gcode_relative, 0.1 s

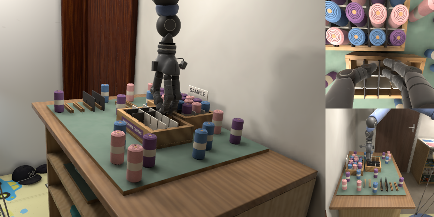R 744 -75 88, 0 -4 -100, 27 -96 4, 14, tips 0 -19 176, 15 19 178, -15 17 178. Base. Camera 479 -918 339, 29 92 -28, 96 -28 8

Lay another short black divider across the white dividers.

G91 G1 X0.1 Y0.3 Z7.7 A0.0 B0.0 C-0.3 S15.1
